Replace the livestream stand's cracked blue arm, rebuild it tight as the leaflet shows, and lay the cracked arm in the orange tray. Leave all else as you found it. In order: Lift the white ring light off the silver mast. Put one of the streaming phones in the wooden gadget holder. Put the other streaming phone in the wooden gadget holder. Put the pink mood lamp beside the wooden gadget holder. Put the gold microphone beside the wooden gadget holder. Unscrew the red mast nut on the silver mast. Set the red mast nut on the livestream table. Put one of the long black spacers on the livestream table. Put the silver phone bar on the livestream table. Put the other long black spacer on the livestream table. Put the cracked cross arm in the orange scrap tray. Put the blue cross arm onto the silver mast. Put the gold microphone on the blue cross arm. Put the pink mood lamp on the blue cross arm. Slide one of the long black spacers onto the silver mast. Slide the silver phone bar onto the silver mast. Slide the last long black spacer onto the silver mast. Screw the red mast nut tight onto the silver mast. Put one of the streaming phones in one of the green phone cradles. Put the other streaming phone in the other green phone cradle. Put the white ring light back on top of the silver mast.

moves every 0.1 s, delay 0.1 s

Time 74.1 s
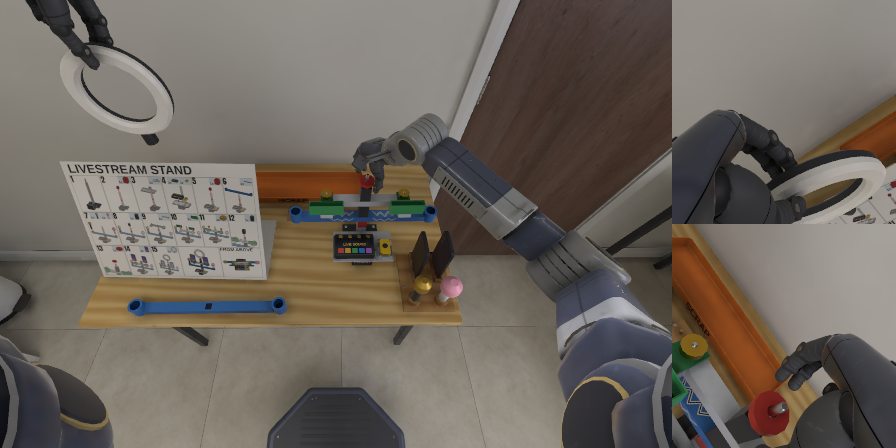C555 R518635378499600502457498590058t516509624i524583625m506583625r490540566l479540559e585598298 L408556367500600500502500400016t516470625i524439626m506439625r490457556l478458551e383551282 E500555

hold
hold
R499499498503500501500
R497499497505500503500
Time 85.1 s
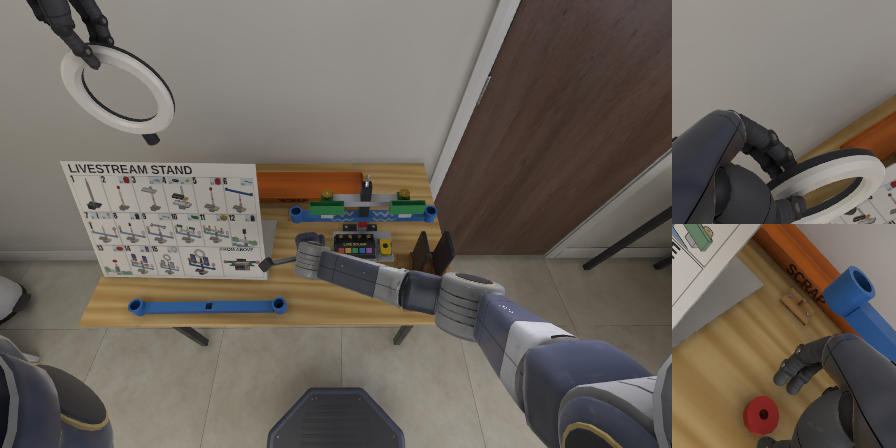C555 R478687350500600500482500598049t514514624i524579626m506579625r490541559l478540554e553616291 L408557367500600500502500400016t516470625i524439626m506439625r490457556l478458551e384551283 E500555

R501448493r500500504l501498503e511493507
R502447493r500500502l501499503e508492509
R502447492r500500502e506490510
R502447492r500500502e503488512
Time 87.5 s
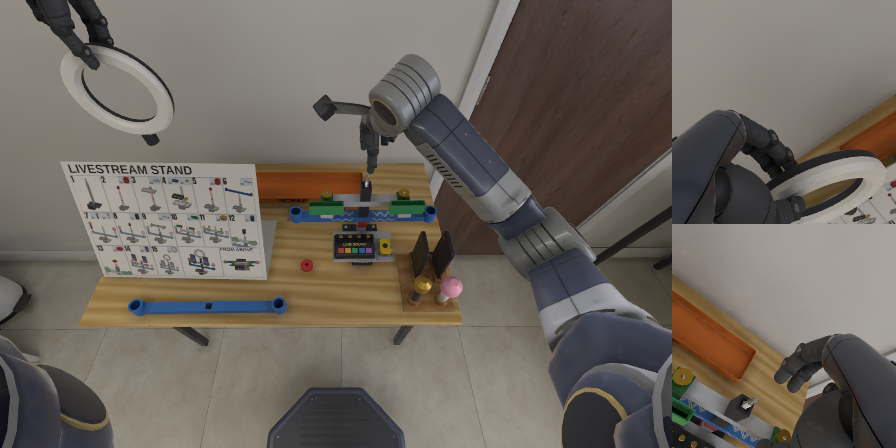C555 R516608367499600500498500600052t515513624i524580625m506580625r490541566l479539559e575596304 L408557367500600500502500400016t515470625i524439626m506438625r490457556l478458551e383551282 E500555

R502547514
R501543513501501500500e498512492
R501535510
R501523506
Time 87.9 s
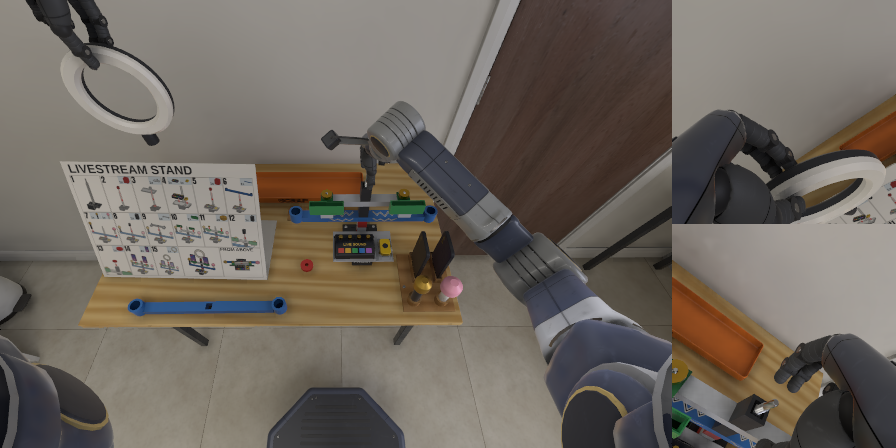C555 R518629374500600500499500600052t515513624i524580625m506580625r490541566l479539559e575603299 L408557367500600500502500400016t515470625i524439626m506438625r490457556l478458551e383551282 E500555

R500513503
R501505501
hold
hold
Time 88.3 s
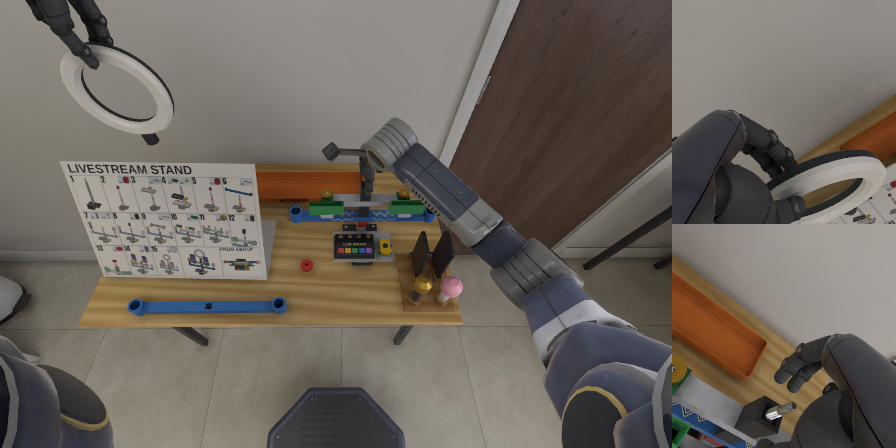C555 R518636377500600500499500600052t515513624i524580625m506580625r490541566l479539559e574605298 L408556367500600500502500400016t515470625i524439626m506438625r490457556l478458551e383551282 E500555

R501504498500499500500t500502500i500498500m500498500
R501509499t500505500i500495500m500495500
R501511499t500505500i500495500m500495500
R501512498500499500500t500505500i500495500m500495500
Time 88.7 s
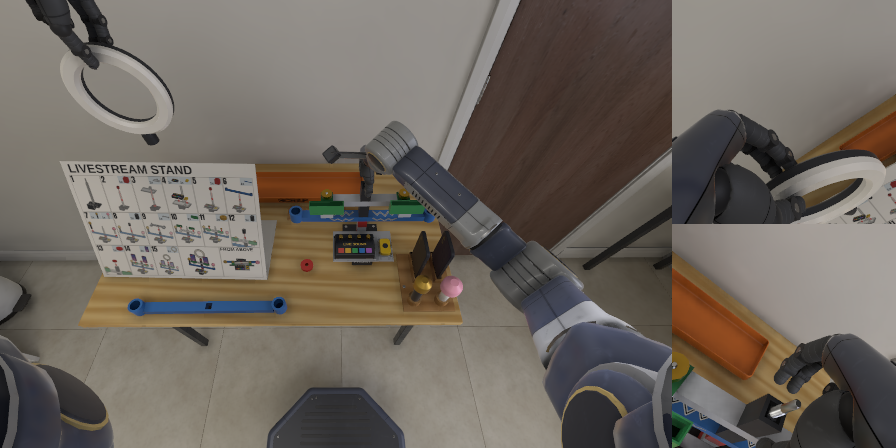C555 R518638377500600500498500600048t515515624i524578626m506578625r490541566l479539559e574606297 L408556367500600500502500400016t515470625i524439626m506438625r490457556l478458551e383551282 E500555

R501510498t500504500i500494500m500495500
R502507499500499501500t500504500i500495500m500495500
R501504499t500504500i500494500m500495500
R501501499500500500500t500504500i500494500m500495500
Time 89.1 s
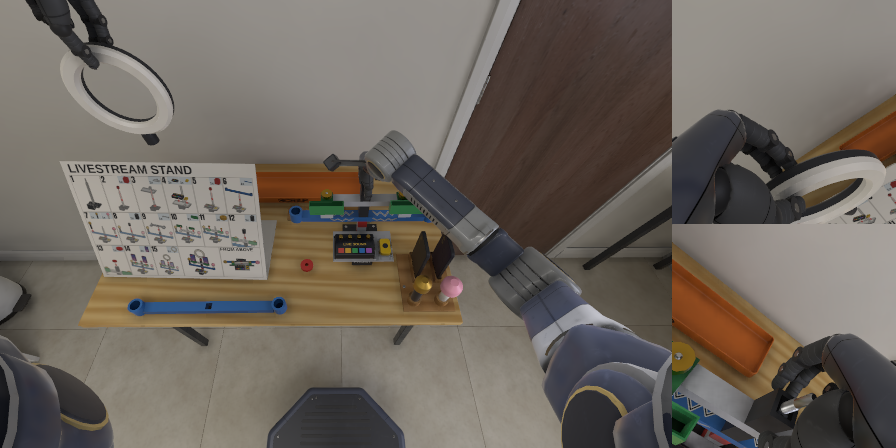C555 R518642377500600500497500600035t515521624i524571626m506571625r490541566l479539559e574608295 L408556367500600500502500400016t515470625i524439626m506438625r490457556l478458551e383551282 E500555

R501499499t500504500i500494500m500495500
Rt500504500i500494500m500495500
Rt500504500i500494500m500495500
Rt500505500i500499500m500495500
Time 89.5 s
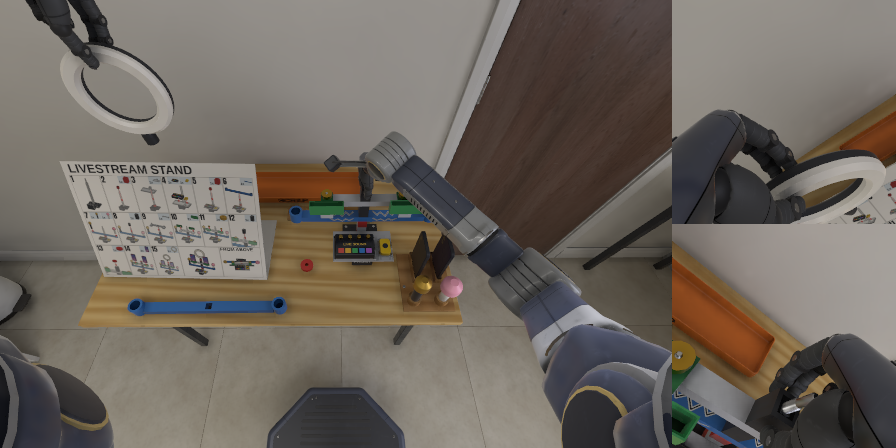C555 R518643377500600500497500600025t515525624i524565626m506565625r490541566l479539559e574608295 L408556367500600500502500400016t515470625i524439626m506438625r490457556l478458551e383551282 E500555

Rt500505499i499496499m500498499
Rt501514496i498491497m500494497r500500498l500500498
Rt502522493i498487496m499490495r500500497
Rt502523492i498486495m499489495l501500497
Rt502524492i498485495m499488495r500500497
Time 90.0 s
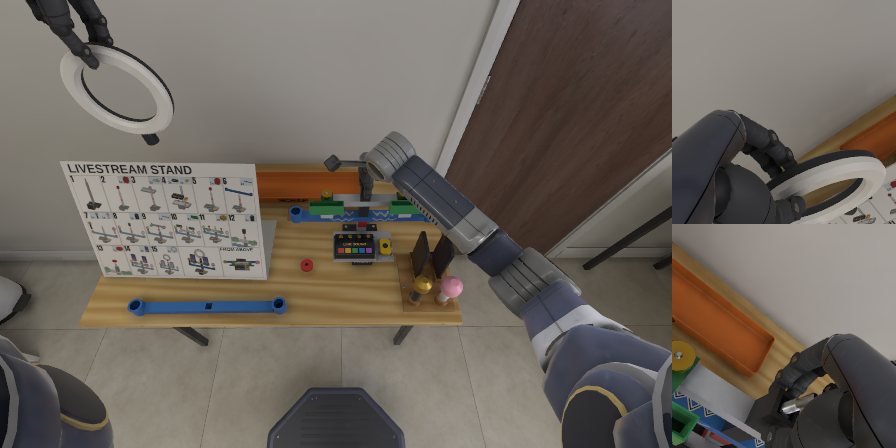C555 R518643377500600500497500600021t516528624i524564626m506563625r490541564l479539558e574608295 L408556367500600500502500400016t515470625i524439626m506438625r490457556l478458551e383551282 E500555

Rr500500497l501501498
Rl500500498
R502499498r500500497l500500498
hold
Rr500501497l500501498
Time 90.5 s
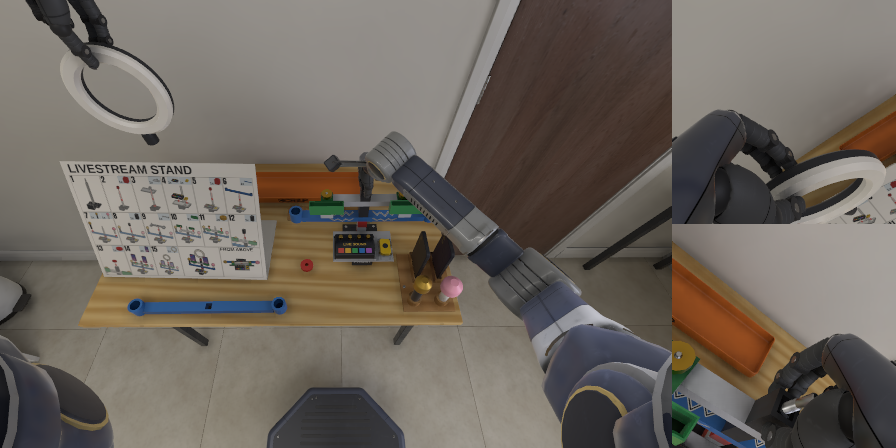C555 R518643377500600500497500600020t516528624i524563626m506563625r490540560l479540554e574608295 L408556367500600500502500400016t515470625i524439626m506438625r490457556l478458551e383551282 E500555

R501499498
hold
R501494498r500501498l500501498
R501484498
R501474498
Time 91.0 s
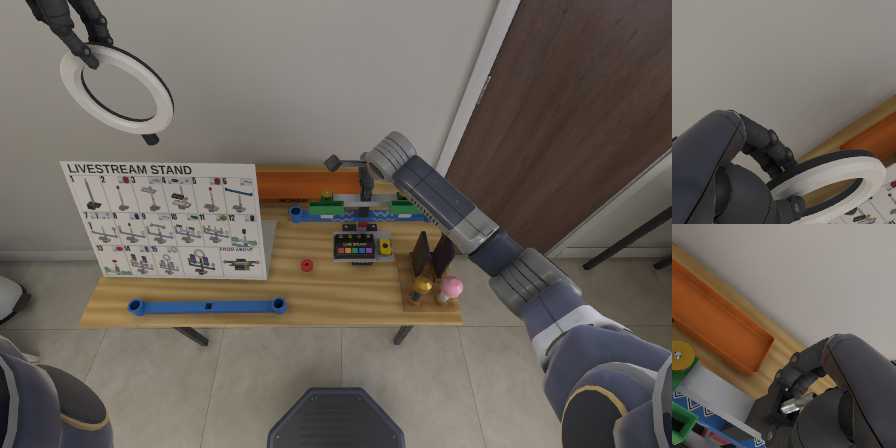C555 R518642377500600500497500600020t516528624i524563626m506563625r490542557l478541552e574608295 L408556367500600500502500400016t515470625i524439626m506438625r490457556l478458551e383551282 E500555

R501467498e503485512
R501463498
R502462498
R500463497
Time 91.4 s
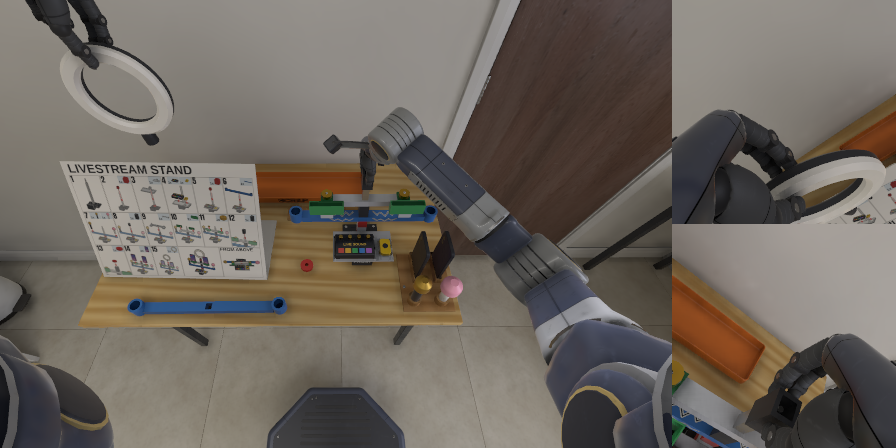C555 R518629376500600500497500600020t515528624i524563626m506563625r490542556l478542551e575602299 L408556367500600500502500400016t515470625i524439626m506438625r490457556l478458551e383551282 E500555

R498464495
R491477486
R482498473e495503500
R475517464e493513493
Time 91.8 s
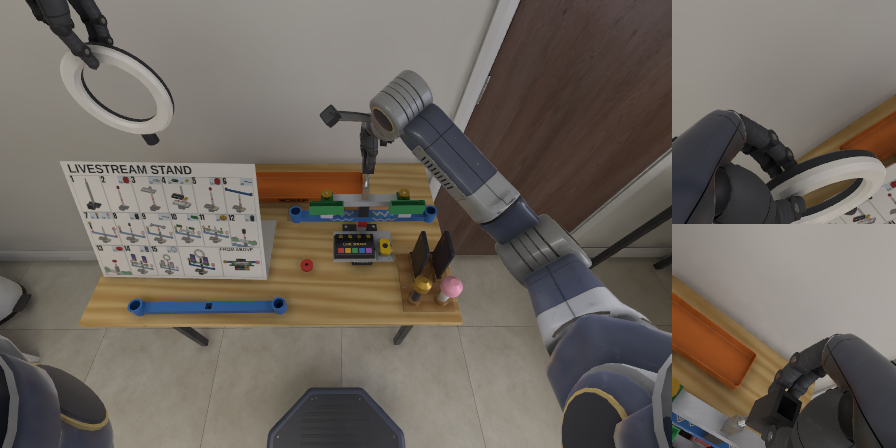C555 R516615374499600500497500600020t515528624i524563626m506563625r490542556l478542551e574597303 L408556367500600500502500400016t515470625i524439626m506438625r490457556l478458551e383551282 E500555

R474525463500501500500e491518489
R476530465e490520487
R478536468e491521485
R481541473e492521483
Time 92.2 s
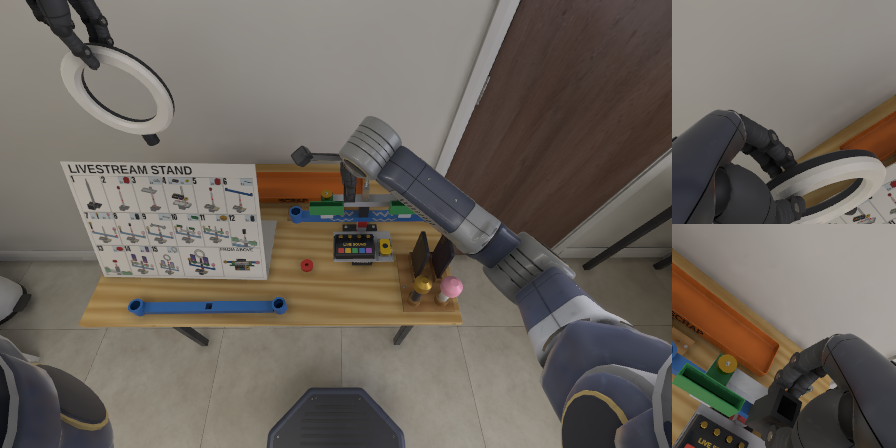C555 R505625359500600500498500600020t515528624i524563626m506563625r490542556l478542551e571605299 L408557367500600500502500400016t515470625i524439626m506438625r490457556l478458551e383551283 E500555

R485544477e494520482
R487546479e495519481
R487546480e494518481
R487546480e493516481
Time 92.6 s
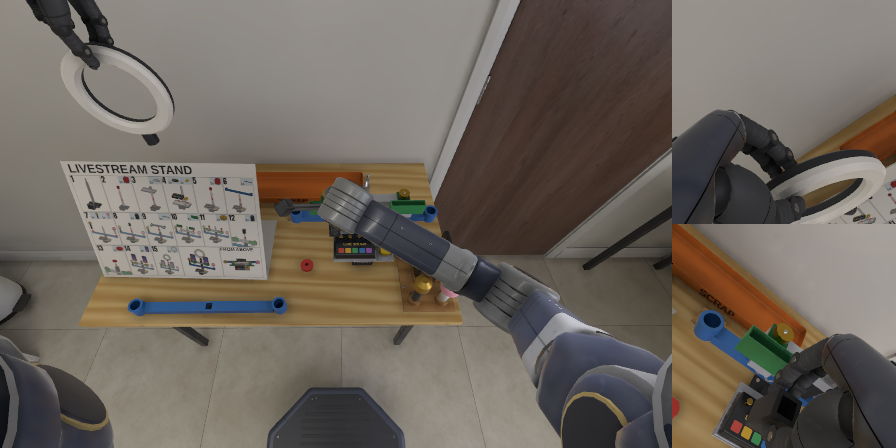C555 R497644348500600500498500600020t515528624i524563626m506563625r490542556l478542551e568614291 L408557367500600500502500400016t515470625i524439626m506438625r490457556l478458551e383551283 E500555

R488547481e493514482
R488547481500501500500e492512484
R487546481e491511486
R489543484e491508489
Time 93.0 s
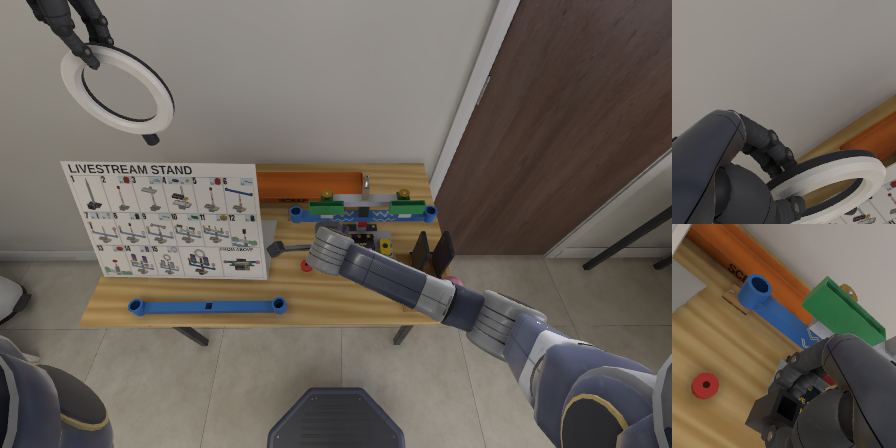C555 R491666340500600500498500600020t515528624i524563626m506563625r490542556l478542551e565621283 L408557367500600500502500400016t515470625i524439626m506438625r490457556l478458551e383551283 E500555

R493539488e493506492
R497533493e495504495
R499528497e495502497
R501522499e496501499
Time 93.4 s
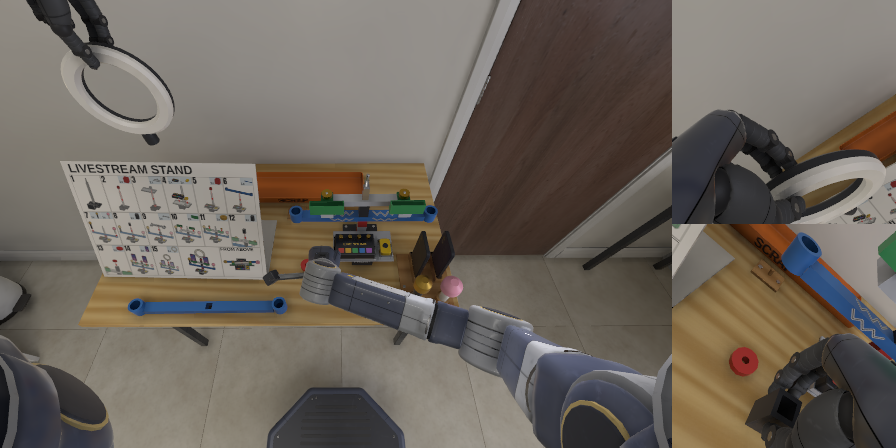C555 R488683335500600499499501600020t515528624i524563626m506563625r490542556l478542551e562623279 L408556367500600500502500400016t515470625i524439626m506438625r490457556l478458551e384551283 E500555

R501516499e497500499
R501509499e498500500
R501503499
hold
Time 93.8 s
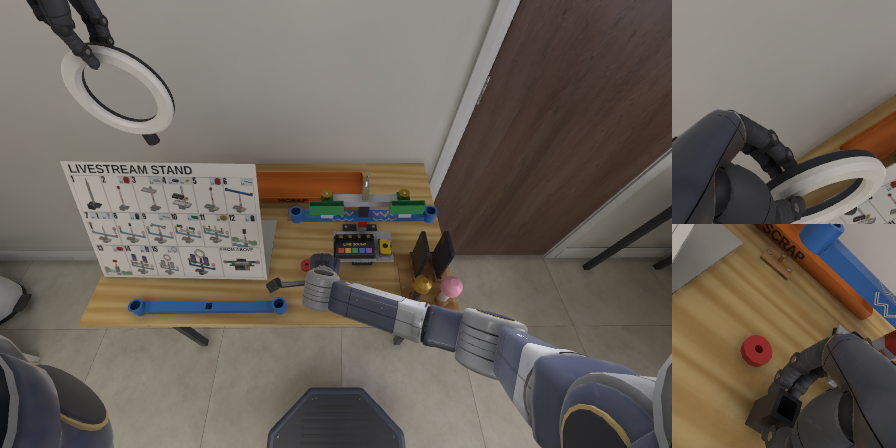C555 R488691335500600500499500600020t515528624i524563626m506563625r490542556l478542551e560624278 L408557367500600500502500400016t515470625i524439626m506438625r490457556l478458551e384551283 E500555

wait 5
Rt501512497i499492498m500494498
R501498500t499500500i500499500m500499500
Rt500499500i500502500m500501500
R501496499t500498500i500503500m500503500
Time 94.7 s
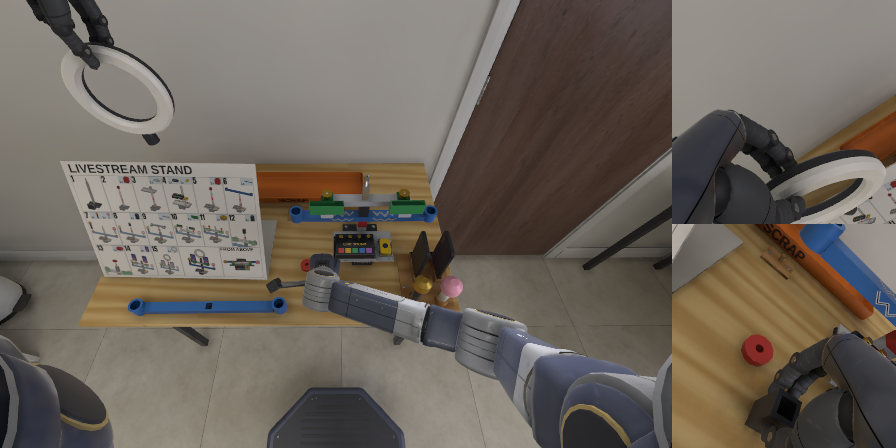C555 R488691335500600500499500600022t515526625i525563626m506563625r490542556l478542551e560624279 L408556367500600500502500400016t515470625i524439626m506438625r490457556l478458551e384551283 E500555

R501489499t501497500i500504500m500504500
R501479499t500493500i500509500m500508500r500499502l500499501
R501466499t500486500i499516500m500515500r500499506l501497503
R502457499t500490500r500499505l501498505e506495507
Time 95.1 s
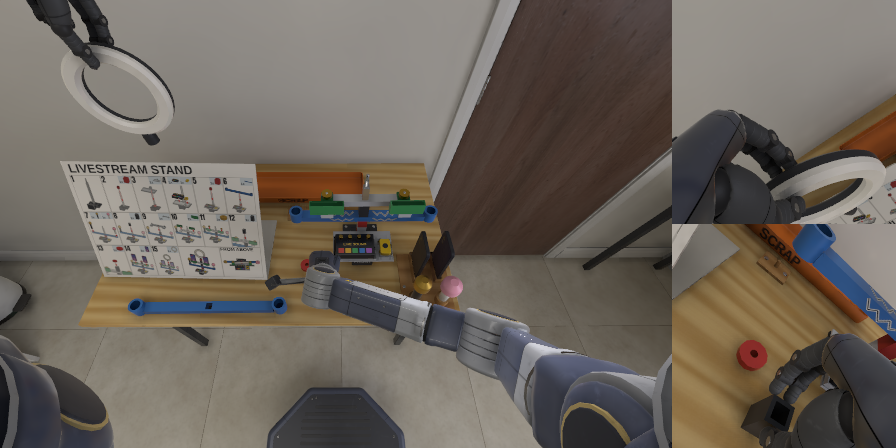C555 R488686335500600500499500600031t515522625i525569626m506568625r490542556l478541551e561624278 L408557367500600500502500400016t515470625i524439626m506438625r490457556l478458551e384551283 E500555

R502451499e505493511
R502449500500500500500i500502500r500500502l500500502e503492514
R501449500r500500502l500500502e501490516
R502448500e499488518
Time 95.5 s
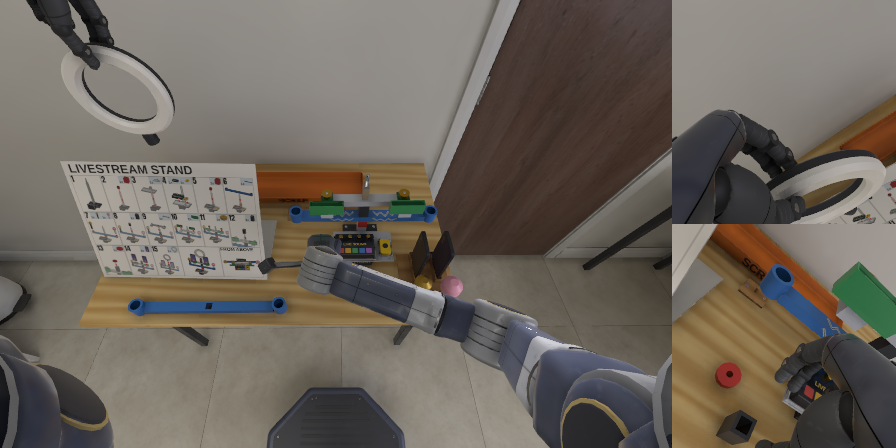C555 R488666336499600500499500600054t515512625i524582626m506581625r490541562l479539556e563621282 L408557367500600500502500400016t515470625i524439626m506438625r490457556l478458551e383551283 E500555

R502448500i500499499r500500502l500500502e497487520
R502448500l500500502e495485522
R501448500500500501500r499500502e493483523
R502448501l500500502e492481523
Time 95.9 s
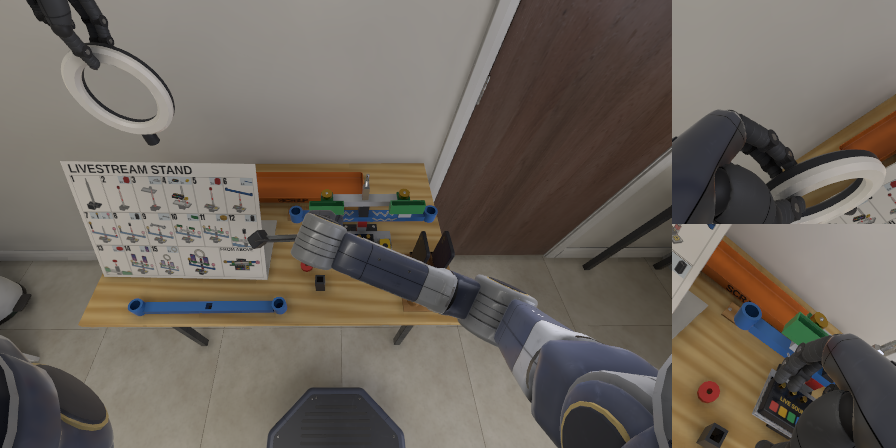C555 R488643336499600500499500600054t515512625i524581625m506581625r491541564l479539558e562616290 L408557367500600500502500400016t515470625i524439626m506438625r490457556l478458551e383551283 E500555

R506450506500500501500e495480522
R511453512500500502500r500500501e500480519
R519463522499500505500
R527474531499500507500
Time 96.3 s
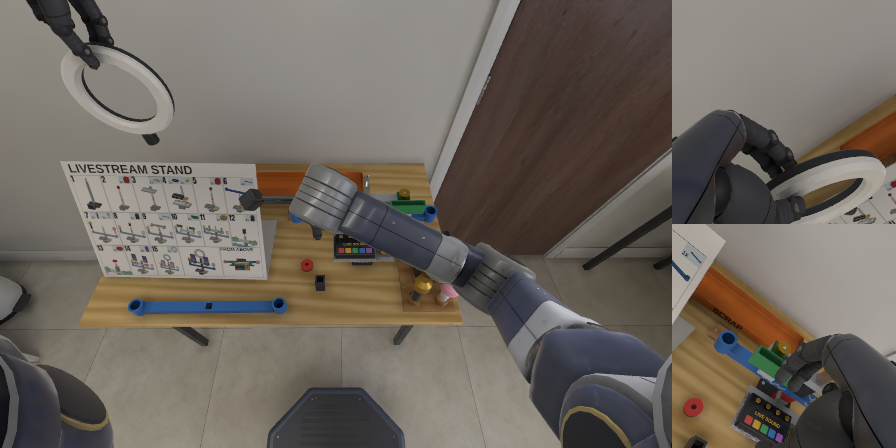C555 R491621339497600500499500600054t515512625i524581625m506581625r490541566l478539560e560608299 L408557367500600500502500400016t515470625i524439626m506438625r490457556l478458551e384551283 E500555

R532486537500500508500
R533495539501500508500
R533500540500500509500
R532503540500500509500e519500493
